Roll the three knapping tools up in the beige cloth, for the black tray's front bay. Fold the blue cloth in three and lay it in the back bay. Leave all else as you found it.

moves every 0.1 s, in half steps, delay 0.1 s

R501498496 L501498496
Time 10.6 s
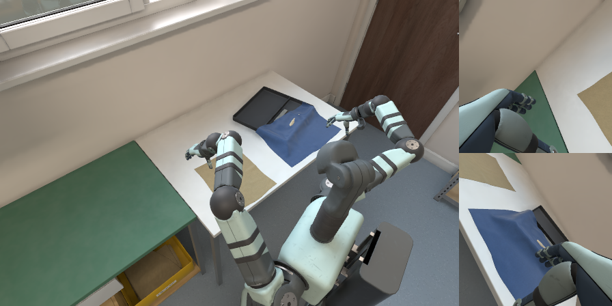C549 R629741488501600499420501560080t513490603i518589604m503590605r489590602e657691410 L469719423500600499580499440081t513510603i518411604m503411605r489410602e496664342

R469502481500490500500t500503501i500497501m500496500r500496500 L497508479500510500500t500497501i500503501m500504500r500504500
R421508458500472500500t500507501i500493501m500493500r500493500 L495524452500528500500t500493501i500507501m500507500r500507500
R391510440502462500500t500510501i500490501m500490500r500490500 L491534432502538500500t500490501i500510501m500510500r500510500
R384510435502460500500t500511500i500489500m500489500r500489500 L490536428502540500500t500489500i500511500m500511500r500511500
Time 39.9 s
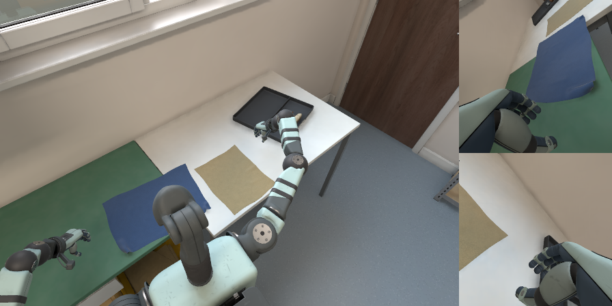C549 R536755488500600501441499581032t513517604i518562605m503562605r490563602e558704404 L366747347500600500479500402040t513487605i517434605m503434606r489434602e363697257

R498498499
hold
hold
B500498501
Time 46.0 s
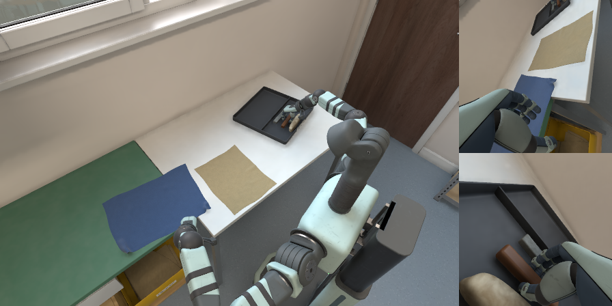C549 R581775542500600500418500558018t513523605i518554606m503555605r490556602e636712473 L465747360500600500512500401040t513487605i517434605m503434606r489434602e491697273

Rt501509497i499495498m500498499r500499500
Rt502519493i499491496m500497498r500498499
Rt502524490i499488495m500495497r500497499
Rt502522492
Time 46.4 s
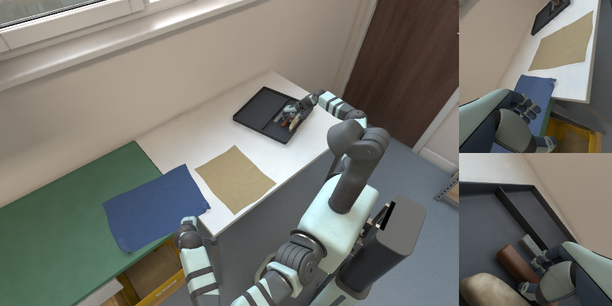C549 R581775542500600500418500558016t513525604i517554605m503554605r490554602e636712473 L465747360500600500512500401040t513487605i517434605m503434606r489434602e491697273

Ri500485495m500493498r500497499
Rr500497499
Rt501521492
Ri499486495
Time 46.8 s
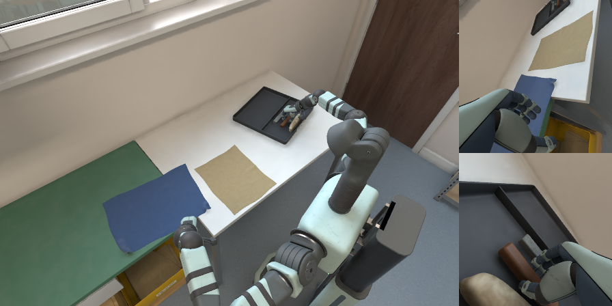C549 R581775542500600500418500558015t514525604i518553605m503553605r489553602e636712473 L465747360500600500512500401040t513487605i517434605m503434606r489434602e491697273

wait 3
Rt500521492
hold
hold
R502466499
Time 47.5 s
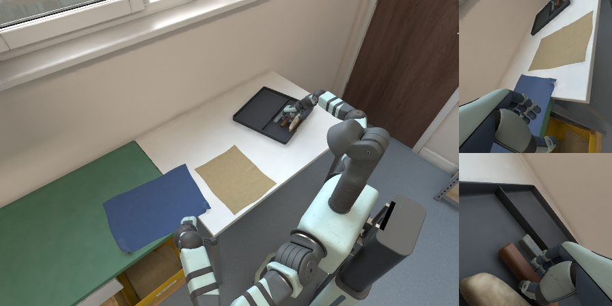C549 R581775542500600500418500558015t514525604i518553605m503553605r489553602e636712473 L465747360500600500512500401040t513487605i517434605m503434606r489434602e491697273

R501432494
R493422485t499521492
R483430470
R465452446500504500500
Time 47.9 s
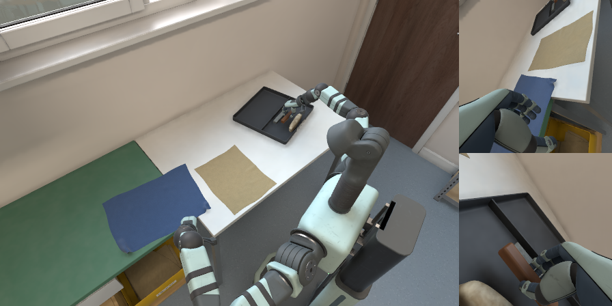C549 R580762540500600500419499558015t513525604i518553605m503553605r489553602e638708472 L465747360500600500512500401040t513487605i517434605m503434606r489434602e491697273

R449476423500506500500
R440490412500506500500
R439496411
R439498411500504500500
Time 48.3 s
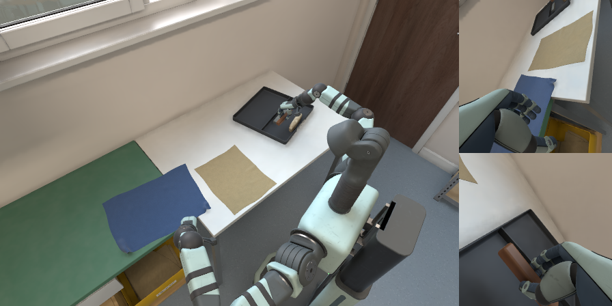C549 R568758524500600500421500561015t513525604i518553605m503553605r489553602e642708471 L465747360500600500512500401040t513487605i517434605m503434606r489434602e491697273

R440500409500506500500e483502508
R439500408498506501500
R438500409498504501500
R439498411500504500500
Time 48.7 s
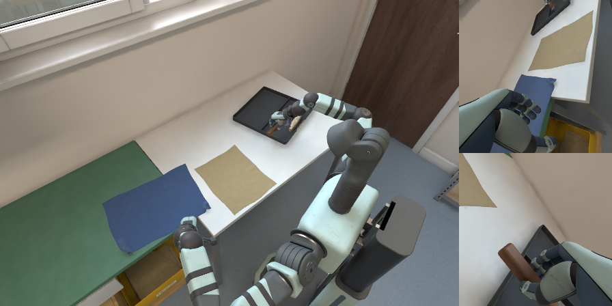C549 R555758504500600500423500564015t513525604i518553605m503553605r489553602e636707473 L465747360500600500512500401040t513487605i517434605m503434606r489434602e491697273

R440498409499504498500
R440498409498506501500
R439498411498506501500t498521492r501497499e415462509
R438498409e406446501
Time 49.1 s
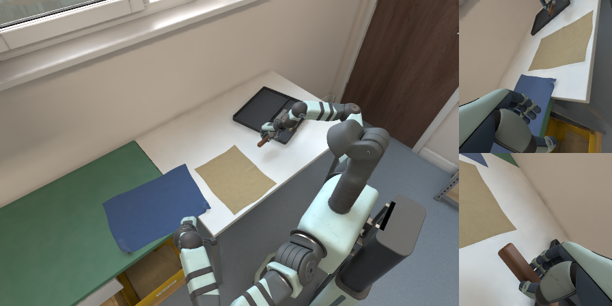C549 R541758484500600500426500567015t513525604i518553605m503553605r489553602e621701476 L465747359500600500512500401040t513487605i517434605m503434606r489434602e491697273

R440498409500504500500e396434488
R440500409500506500500e389424473
R440498409498506501500e387422457
R440498409498506501500e386424440
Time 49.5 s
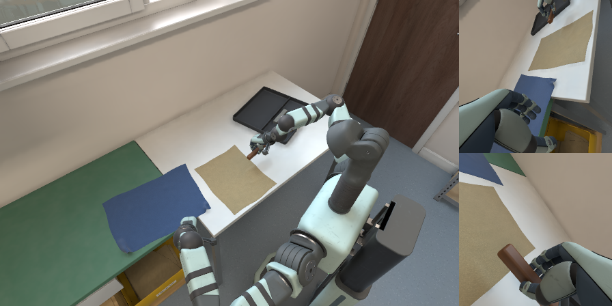C549 R527758464500600500428500570015t512525604i517553605m503553605r490554602e597685470 L464747359500600500512500401040t513487605i517434605m503434606r489434602e491697273

R442500408500506500500e385428423
R442500411500506500500e393448417
R443502412e404466415
R453522425498504501500e417488425
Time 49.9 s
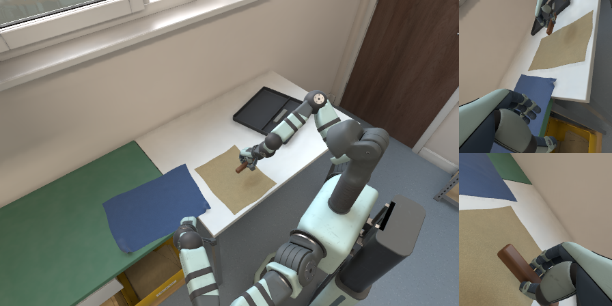C549 R514758445500600500432500573015t512525604i517553605m503554605r490554602e574673452 L464747359500600500512500401040t513487605i517434605m503434606r489434602e491697273

R466544445e429516446
R483562472
R495568494
R502556499
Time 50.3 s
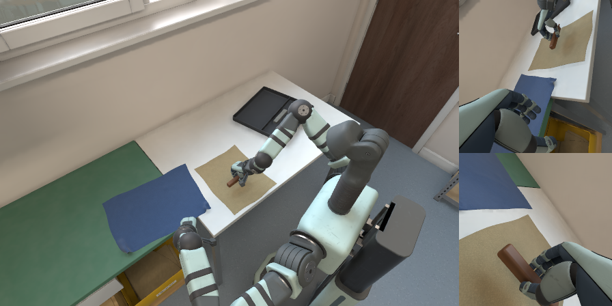C549 R507769435500600500433500574015t512525604i517553605m503553605r490554602e562678445 L464747359500600500512500401040t513487605i517434605m503434606r489434602e491697273

R503536500
R503516500
hold
hold
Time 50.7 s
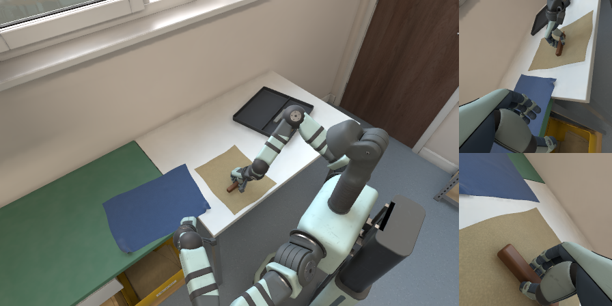C549 R507776435500600500433500574015t512525604i517553605m503553605r490554602e560682445 L464747359500600500512500401040t513487605i517434605m503434606r489434602e491697273

hold
R503500500500502500500
hold
R502498499t500511497i500493498m501497499r500498499
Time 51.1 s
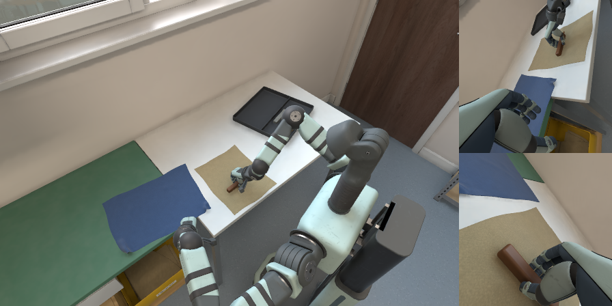C549 R507776435500600500433500574015t512525604i517553605m503553605r490554602e560682445 L464747359500600500512500401040t513487605i517434605m503434606r489434602e491697273

R503496500t501500500i500500501m500499500r500499500
R503496500t500499500i500501500m500501500r500501500
R503496500
R503494500t499500499i500501499m500502499r500502500
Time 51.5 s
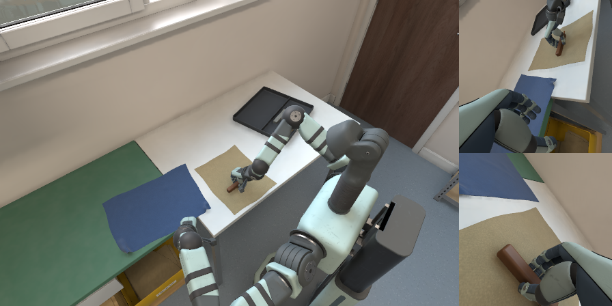C549 R507775435500600500433500574019t512523604i518554606m503555605r490555602e560681445 L464747359500600500512500401040t513487605i517434605m503434606r489434602e491697273

Ri500501500m500502500r500502500
R503484500t500496500i500505500m500505500r500505500
R503462500t500492500i500508500m500508500r500508500
R509448511t501490501i500511500m500510500r500510500
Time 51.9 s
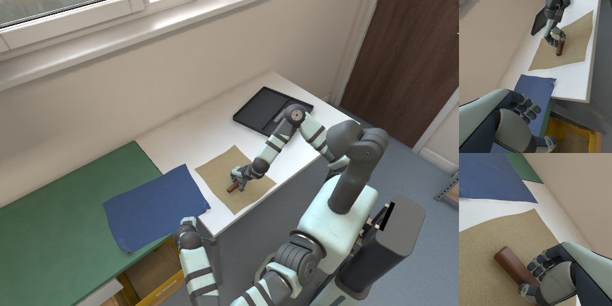C549 R507771435500600500433500575026t512520604i518559605m503559605r490559602e562678445 L464747359500600500512500401040t513487605i517434605m503434606r489434602e491697273

R520446528500498500500t501489500i500511500m500511500r500511500
R533456558500496500500t501488500i500511500m500511500r500512500
R550476588500494500500t500488500i500511500m500511500r500512500e586496569
R560488603500494500500t500490500i500510500m501510500r500510500e601512578
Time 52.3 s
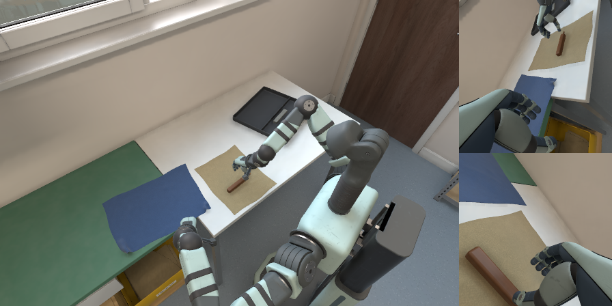C549 R514762447500600500431500573053t513506604i518572606m503572605r490573603e576673454 L464747359500600500512500401040t513487605i517434605m503434606r489434602e491697273

R562492607500496500500e608518568
R562490607500496500500e615520557
R561490605500494500500m500501500e613526545
R561490605502494499500e607532535
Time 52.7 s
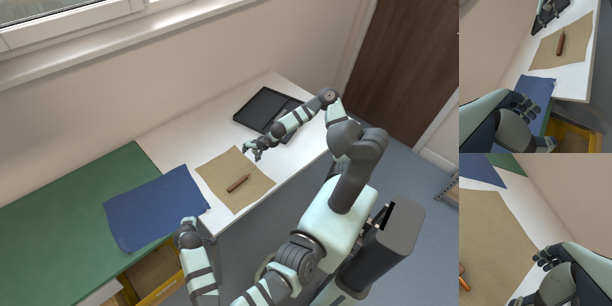C549 R527761470500600500428500570066t513500604i518579606m504579605r490579602e601678467 L464747359500600500512500401040t513487605i517434605m503434606r489434602e491697273

R562490607502494499500
R560490608
R562492607500496500500
R561492605500494500500
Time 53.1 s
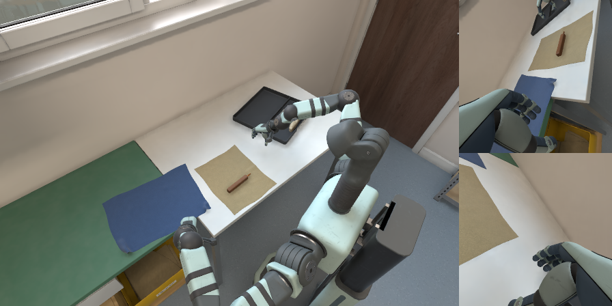C549 R540759494500600499426501567066t513500604i518579606m504579605r490579602e622685471 L465747359500600500512500401040t513487605i517434605m503434606r489434602e491697273

R561490605503494500500
R561490605503494500500
R560490603500494500500
R560490603500494500500
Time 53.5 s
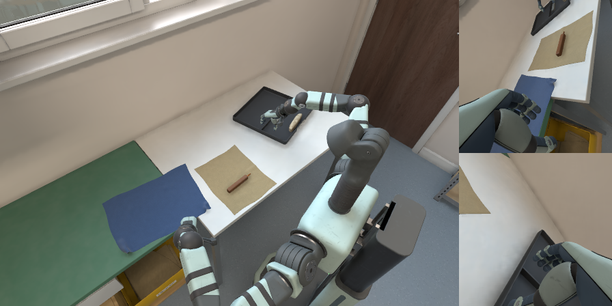C549 R553757518500600499423500563066t513500604i518579606m504579605r490579602e631691471 L465747359500600500512500401040t513487605i517434605m503434606r489434602e491697273

R560490603502494499500
R558490602502494499500
R558490602
R556492596501496502500
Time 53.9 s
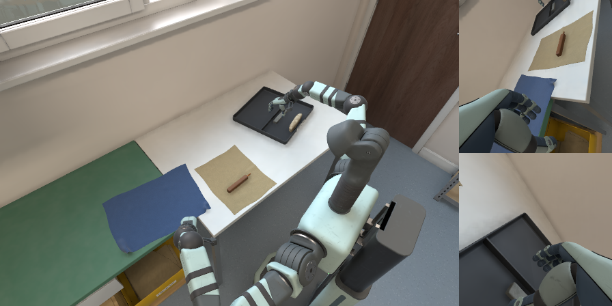C549 R566756541500600499420501560066t513500604i518579606m503579605r490579602e626691473 L465747360500600500512500401040t513487605i517434605m503434606r489434602e491697273

R548494582501496502500
R541494574
R530492550502498499500
R513494520
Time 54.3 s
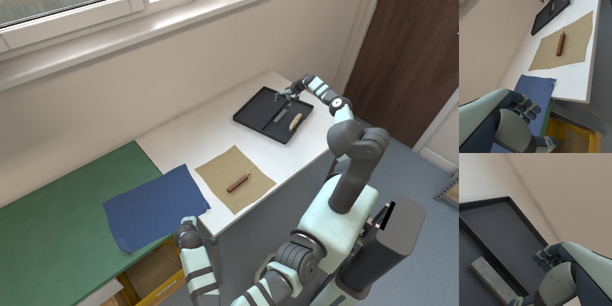C549 R575755557500600500418501558066t513500604i518579606m503579605r490579602e613698476 L465747360500600500512500401040t513487605i517434605m503434606r489434602e491697273

hold
hold
hold
hold
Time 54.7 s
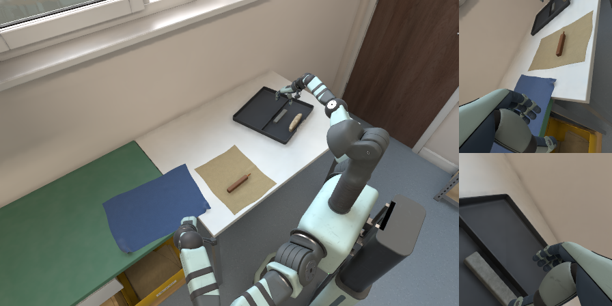C549 R575754557500600500418500558066t513500604i518579606m503579605r490579602e612698476 L465747359500600500512500401040t513487605i517434605m503434606r489434602e491697273

R507526477
R513552456500502500500
R513558456
R509556470
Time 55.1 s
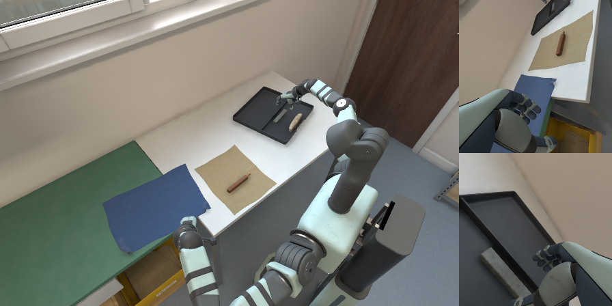C549 R577764551500600500419500558066t513500604i518579606m503579605r490579602e623698475 L465747359500600500512500401040t513487605i517434605m503434606r489434602e491697273

R503550485
R504542492500502500500
R507530492
R511520491
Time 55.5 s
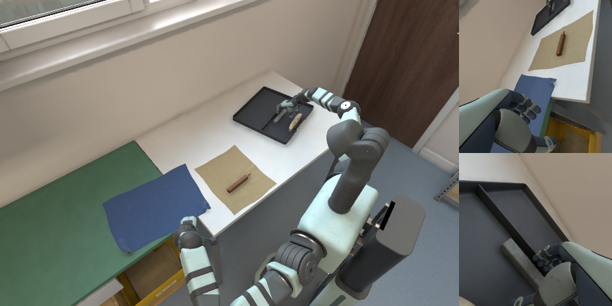C549 R578773549500600500419500559066t513500604i518579605m503579605r490579602e626701475 L464747360500600500512500401040t513487605i517434605m503434606r489434602e491697273

R515514490
R518514488i500498500
R515512490i500497500m500497500
Ri500499500m500499500
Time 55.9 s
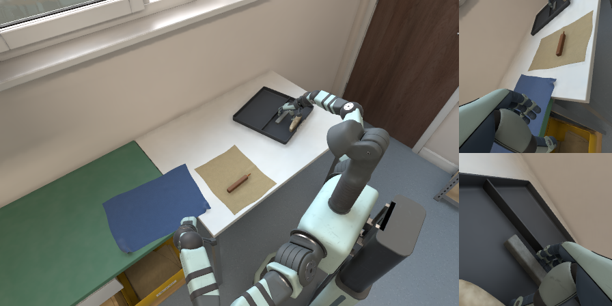C549 R580776547500600500419500559066t513500604i518579605m503579605r490579602e629702474 L465747360500600500512500401040t513487605i517434605m503434606r489434602e491697273

hold
hold
hold
R499498498t500502500i500498500m500498500r500499500
R497498500t500505500i500495500m500495500r500496500
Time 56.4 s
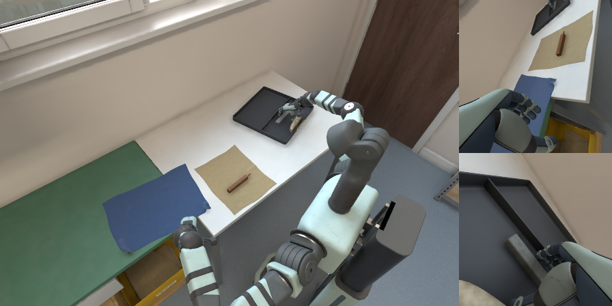C549 R580776547500600500419500559065t513500604i518579605m503579605r490579602e629702474 L465747360500600500512500401040t513487605i517434605m503434606r489434602e491697273

R497498500i500495500m500495500
R497498500t500505500i500495500m500495500r500496500
R497498500t500505500i500495500m500495500r500496500
R497498500t500505500i500495500m500495500r500496500
